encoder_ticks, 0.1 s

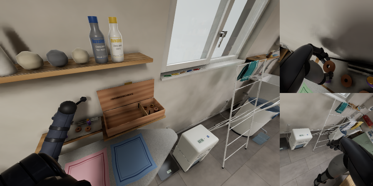R joints 43 89 19 99 93 -114 10, 334 -511 1442, 0 0 -100, 100 0 0, 96, tips 15 -12 123, 21 106 124, 4 106 125, -13 107 122, -28 104 102. L joints -11 35 42 119 -4 -108 57, 287 634 1080, -1 13 -99, 7 -99 -14, 30, tips 15 -25 124, 24 -70 125, 6 -69 125, -10 -43 56, -22 -42 50. Torso joints 851. Base. Head 26 34. Camera 129 39 1581, 74 36 -56, 44 -90 0
2535,3061,2263,3179,3108,745,2161,96,15,-12,123,21,106,124,4,106,125,-13,107,122,-28,104,102,1921,2443,2523,3397,2000,820,2694,30,15,-25,124,24,-70,125,6,-69,125,-10,-43,56,-22,-42,50,851,0,0,2048,2342,2439

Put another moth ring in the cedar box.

2534,3061,2262,3178,3109,747,2161,96,15,-12,123,21,106,124,4,106,125,-13,107,122,-28,104,102,1916,2433,2468,3457,1996,835,2690,16,16,-38,121,23,-64,124,6,-63,123,-10,-42,56,-22,-42,50,851,0,0,2048,2341,2439
